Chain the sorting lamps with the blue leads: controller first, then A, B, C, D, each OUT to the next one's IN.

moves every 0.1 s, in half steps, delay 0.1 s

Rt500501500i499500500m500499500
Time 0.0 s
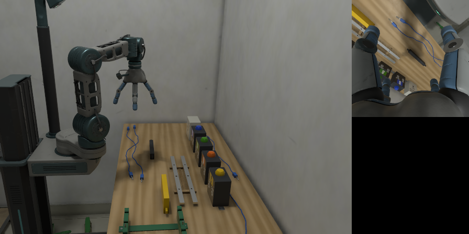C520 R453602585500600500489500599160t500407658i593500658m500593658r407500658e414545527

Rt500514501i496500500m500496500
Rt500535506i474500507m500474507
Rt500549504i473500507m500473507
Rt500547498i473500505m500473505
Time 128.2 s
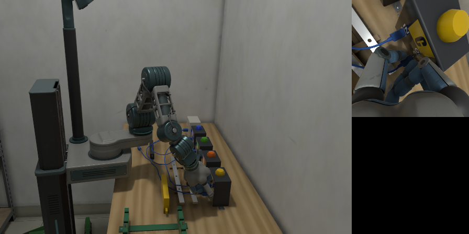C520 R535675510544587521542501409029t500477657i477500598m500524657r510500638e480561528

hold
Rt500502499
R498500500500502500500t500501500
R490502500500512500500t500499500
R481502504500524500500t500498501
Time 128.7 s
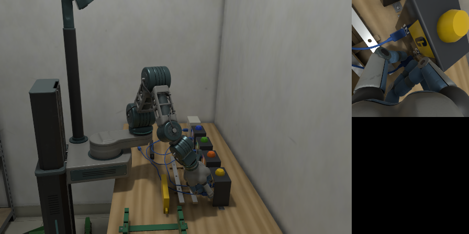C520 R534675510544587519538501408029t500476657i477500598m500524657r510500638e479561529

R476502507498528500500t500498501
R476504507498528500500
R476506505500530500500t500500499
R478504507500528500500t500501499
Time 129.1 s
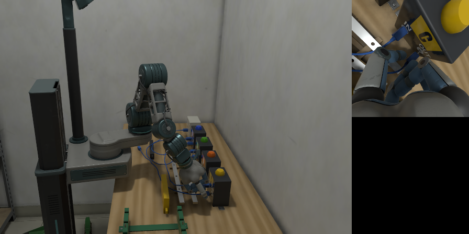C520 R530676510548587510520500402031t500475658i477500598m500524657r510500638e476558533

R487502505500516502500
hold
R500500500500500500500
R500500500
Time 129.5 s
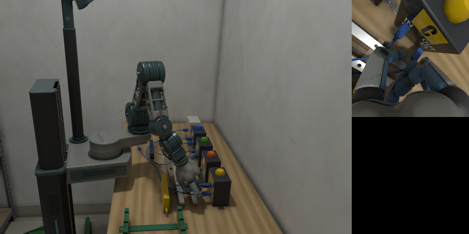C520 R527676511548588505510500400030t500476657i477500598m500524657r510500638e475557535

hold
hold
hold
Rt500513501m500489501
hold
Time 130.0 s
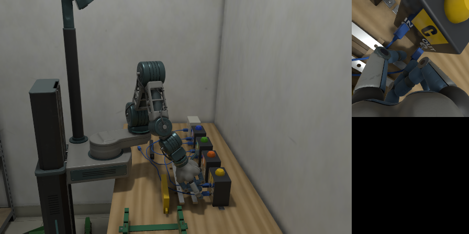C520 R527676511548588505510500400029t500476657i477500598m500524657r510500638e475557535

Rt500510500m500489500
hold
hold
hold
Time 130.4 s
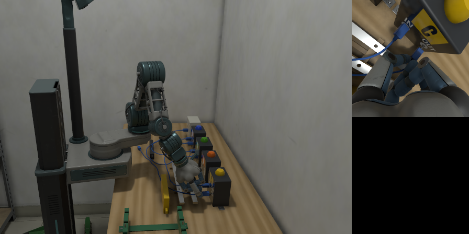C520 R527676511548588505510500400006t500488658i477500598m500513658r510500638e475557535

hold
hold
hold
R512500501
R522500503
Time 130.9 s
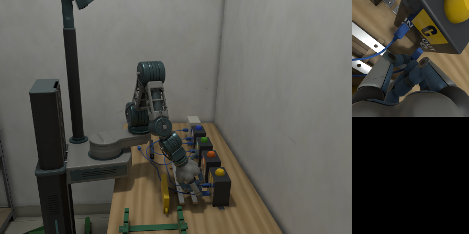C520 R528676511548588505510500400005t500488658i477500598m500512658r510500638e475558535

R524498503
R528496502t500500499
R530498503t500501499m500499499
R524500503m500498499
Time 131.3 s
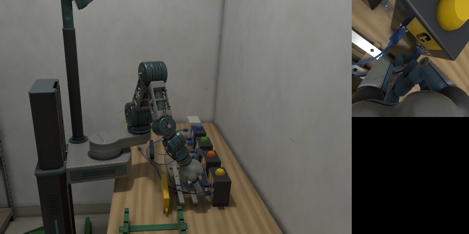C520 R532676511547588505510500400005t500488657i477500598m500512658r510500638e477558536

R518498504
Rm500497499
Rt500501501m500496499
hold
R514496503
R496484501
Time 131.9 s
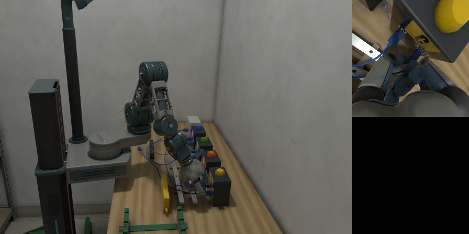C520 R532676511547588505509500400005t500489658i477500598m500513658r510500638e477558536

R475468503500498498500
R453444516500490500500t500500499m500499499
R443430537499480504500
R438450566497468505500e454470578
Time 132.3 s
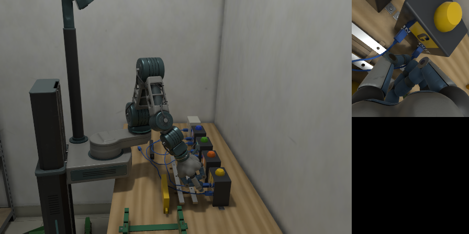C520 R523665516547588508517499402003t500489658i477500598m500511657r510500638e469551546

R437478593496456507500e457488575
R438492605496450509500e457494573
R439494609496448509500e457494573
R445496611496446507500e458492569
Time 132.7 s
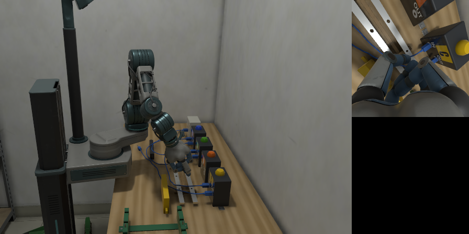C520 R511662534539591517545498411004t500488657i477500598m500511657r510500638e459548562

R452496614497446505500e457494566
R460498618497444503500e457496558
R466498619498444502500e456498550
R460500616500446502500e453498545
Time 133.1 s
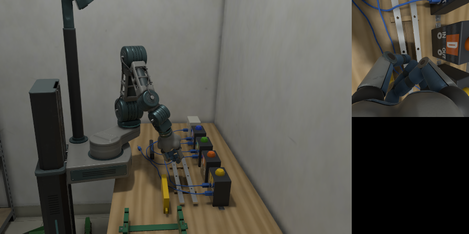C520 R501661559527592528577497437004t500488657i477500598m500511657r510500638e450547575

R451500612500450500500e446500539
R443500608500454500500e439500534
R440500606500456500500e439498527
R438500605500456500500e440500522
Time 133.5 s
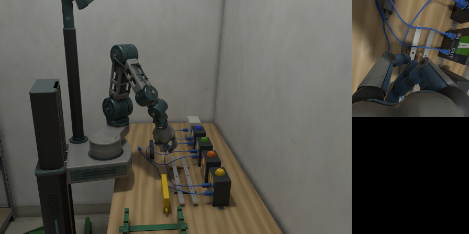C520 R489661584515593535595496469004t500488657i477500598m500511657r510500638e437547583

R436500605502456498500e444500514
R435504600502458498500e453502508
R434510594504460499500e466504505
R434518586506460499500e485508505
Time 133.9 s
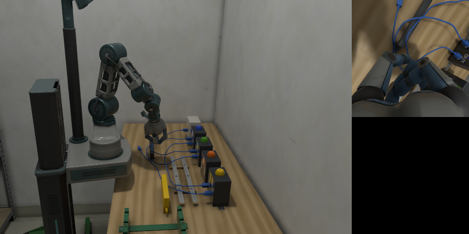C520 R475662606504592538600495501004t500488657i477500598m500511657r510500638e426548585

R437526574508462500500e500512500
R439540556510468502500e519518496
R442548541510472502500
R448548530510476502500
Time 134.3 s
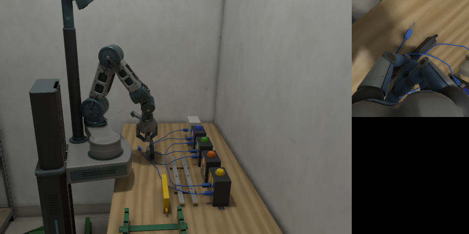C520 R459670621491589544596495529004t500488657i477500598m500511657r510500638e430551585

R458542522510482502500
R477524511506490501500
hold
R500500500
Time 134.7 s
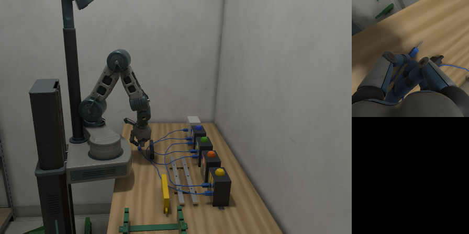C520 R453676625486587547593495537004t500488657i477500598m500511657r510500638e435554585

R500500500
Rt500489500m500511500
Rt500488500
Rt500490500m500511500
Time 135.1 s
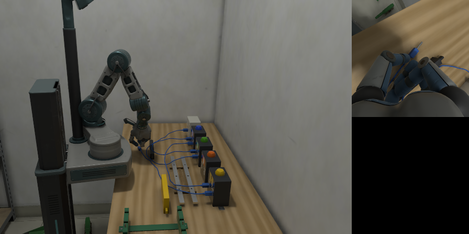C520 R453676625487587547593495537023t500478657i477500598m500520657r510500638e435554585

hold
hold
hold
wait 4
R501510513
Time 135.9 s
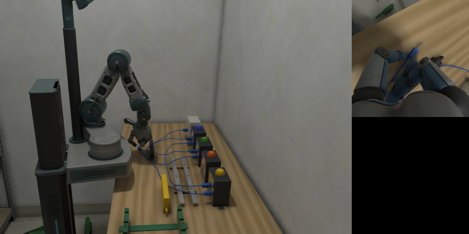C520 R453676625487587547593495537029t500476658i477500598m500524657r510500638e435554585

R503522523
R504530528
R503532523
R501530515
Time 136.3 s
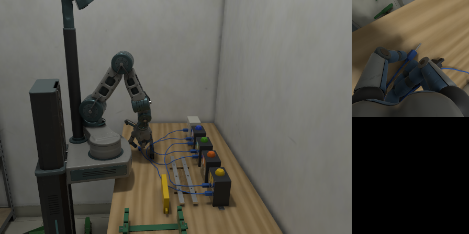C520 R454682630486587546593495537029t500476658i477500598m500524657r510500638e442559589

R498526508
R497514503
hold
hold
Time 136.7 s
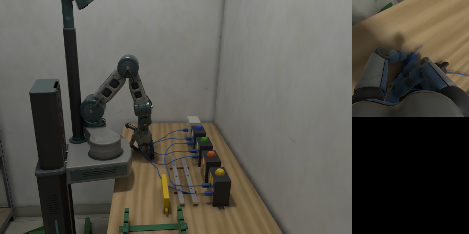C520 R453685631486587547593495537029t500476658i477500598m500524657r510500638e445561590

R500500500
Rt500508500m500490501
Rm500486498
Rm500484496
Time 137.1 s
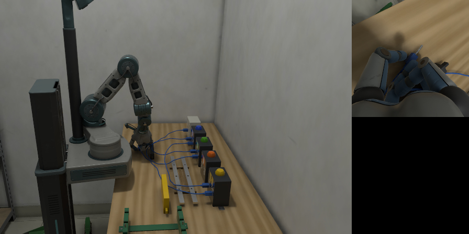C520 R453685631487587547593495537021t500480658i477500598m500520658r510500638e445561590

Rm500484494
Rt500504499m500481491
Rt500506498m500480489
Rt500510497m500481489
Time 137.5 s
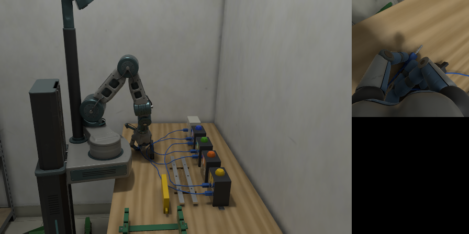C520 R453685631487587547593494537011t500480659i477500598m500510656r510500638e445561590

Rt500514494m500482489
Rt500518491
Rt500521489
hold
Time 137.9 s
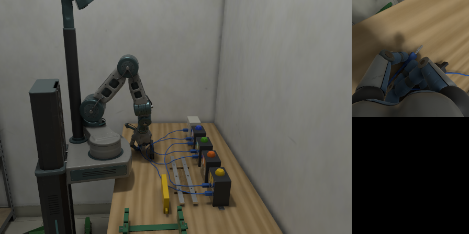C520 R453685631486587547593495537010t500481659i477500598m500510656r510500638e445561590

hold
hold
hold
R503472495
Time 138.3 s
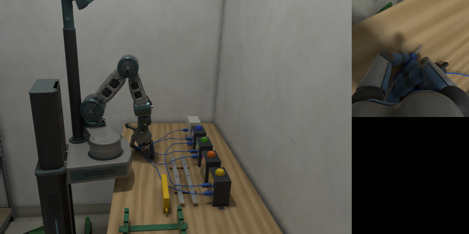C520 R453685631486587547593495537010t500483658i477500598m500512657r510500638e445561590

R509442488500502500500
R526428473498518502500e431456479
R546430459496536501500e429460476
R560442450493548503500e443470479
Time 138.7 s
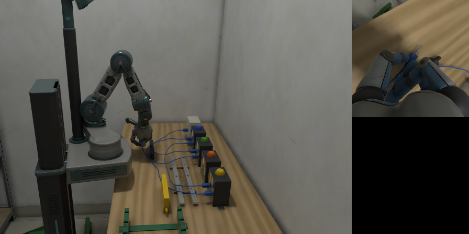C520 R458673627491588546596495528010t500484658i477500598m500512657r510500638e432552586

R569458446491556504500e460482487
R572466444493558505500
R572468444493558503500
R570472442495558503500
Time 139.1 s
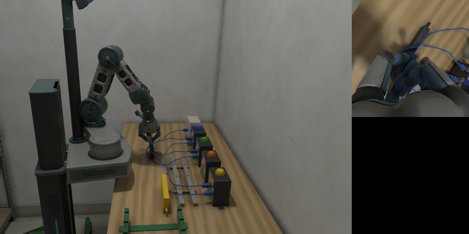C520 R475663614509591541598498482010t500484658i477500598m500512657r510500638e425549584

R566478441497556503500
R565486436498556502500
R563492436500558500500
R560498433502558500500
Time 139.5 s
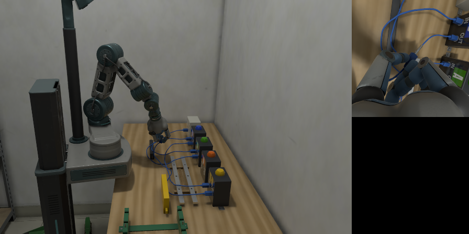C520 R488660602522591534585499447010t500484658i477500598m500512657r510500638e427548584

R558504431502558498500
R555512428503556495500e526506485
R551518427504556493500
R550522423502556492500
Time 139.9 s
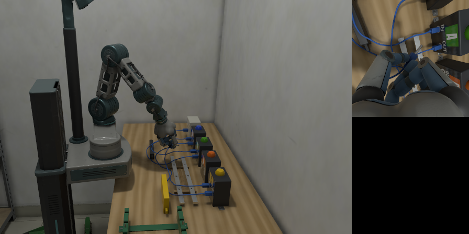C520 R501662586536590524555500416010t500484658i477500598m500512657r510500638e434549582

R552526423502556492500
R547538426501552494500
R541546433499542496500
R540546460499524496500
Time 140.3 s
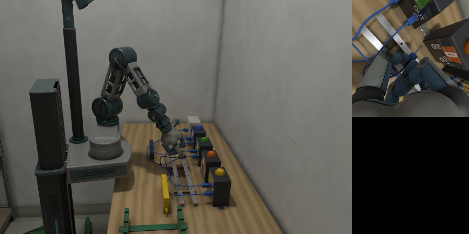C520 R512668570546588509518501402010t500484658i477500598m500512657r510500638e446552577

R536540485
R521524498
hold
hold
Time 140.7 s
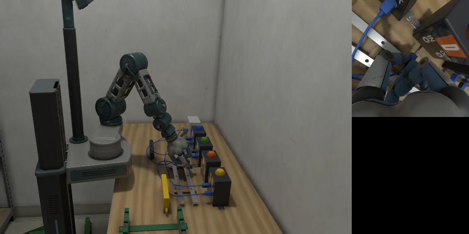C520 R518675566548587505511500401010t500484658i477500598m500512657r510500638e454556574

hold
R510500502
R520500502500502502500
R524500501
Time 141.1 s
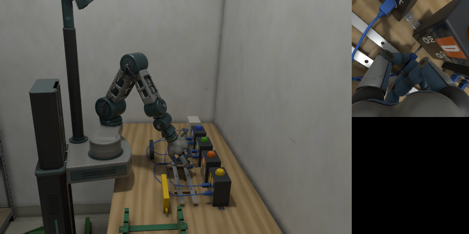C520 R519675566548587505511500401010t500484658i477500598m500512657r510500638e455556575

R524498503
R520500502
R518500500
R516500501
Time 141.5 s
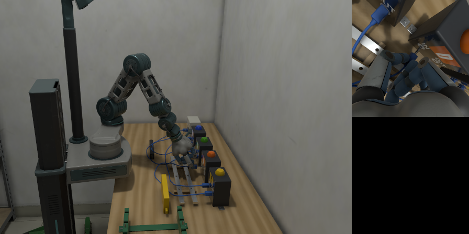C520 R524675567547588505510500401010t500484658i477500598m500512657r510500638e458557575

R516498501
R520498500
R522500501t500501500
R514500501t500501499
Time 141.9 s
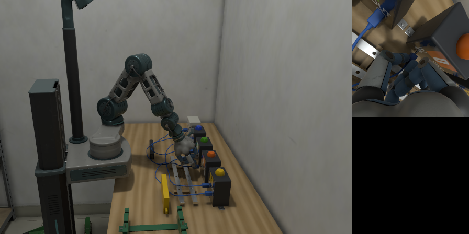C520 R526675567547588505510500401010t500484658i477500598m500513657r510500638e459557576

hold
Rt500508495
Rt500514493
Rt500501496m500504500
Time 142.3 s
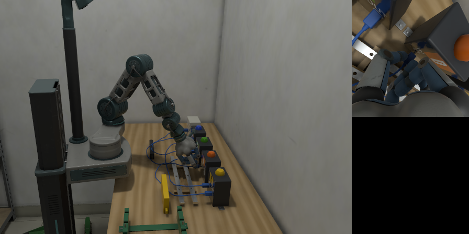C520 R527675566547588504510500400010t500479659i477500598m500508655r510500638e460557576

Rt500495497m500511500
R507500506t500489498m500511500
Rt500487501m500511499
R500500500t500497502m500511501
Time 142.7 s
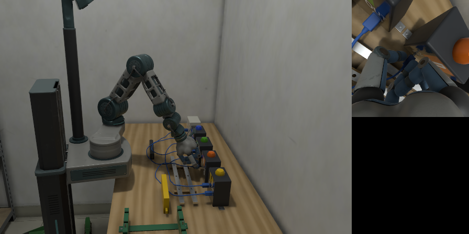C520 R528675567548588504510500401027t500471656i477500598m500517655r510500638e460558576

Rt500505502m500506502
Rt500507501
Rt500505500
Rm500499501
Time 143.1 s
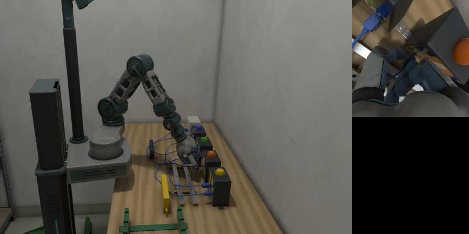C520 R528675567548588505510500401033t500474658i477500598m500525657r510500638e460558576

hold
hold
R488502499
R476504499
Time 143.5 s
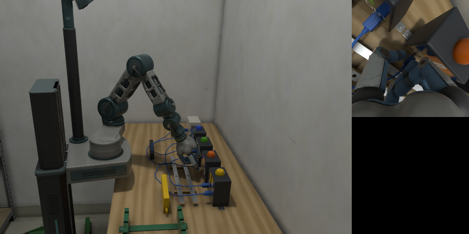C520 R526675567548588505510500401030t500475658i477500598m500524658r510500638e460557576

R469504499
R471504500
R484502500
hold
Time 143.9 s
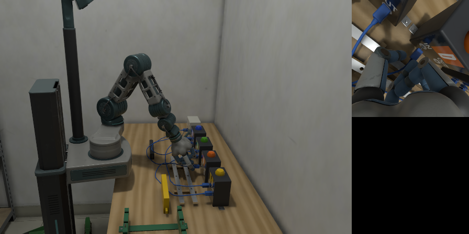C520 R522676567548588505510500401030t500475658i477500598m500524658r510500638e457557575

hold
Rt500511500m500490501
Rt500513500
Rm500489500
Rt500505499
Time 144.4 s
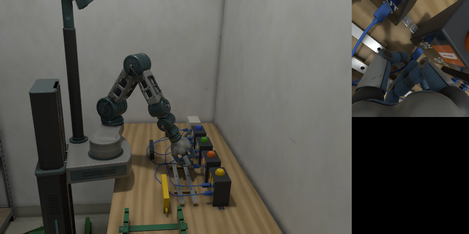C520 R522676567548588505510500401012t500485658i477500598m500516659r510500638e457557575

hold
hold
Rt500501500
Rt500502500
Rt500502499
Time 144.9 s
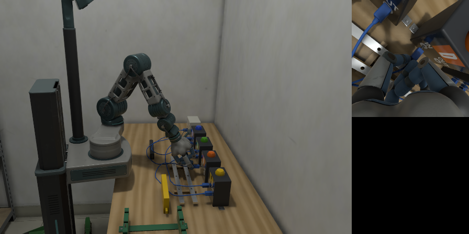C520 R522676567548588505510500401005t500489658i477500598m500512658r510500638e457557575

hold
Rm500499499
Rt500501499m500499498
hold
R510500500t500500499m500498498
R520500500
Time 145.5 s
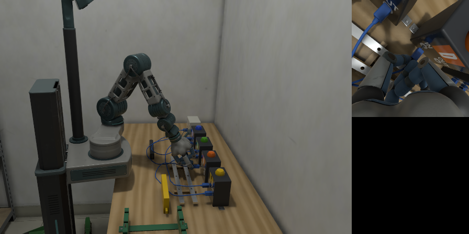C520 R522676567548588505510500401004t500489657i477500598m500512657r510500638e458557575

R524500501t500499501m500497500
R528496502
R533494501t500500501m500501502
R536494502t500501501
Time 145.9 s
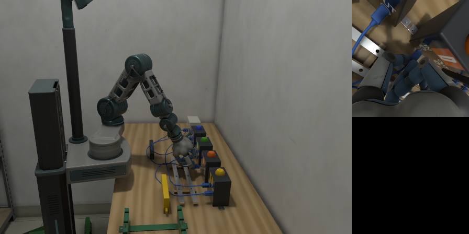C520 R524676567546588504510500400005t500488658i477500598m500511657r510500638e459557576

R530498503t500502501m500502502
Rt500502500
hold
Rt500501499m500499500
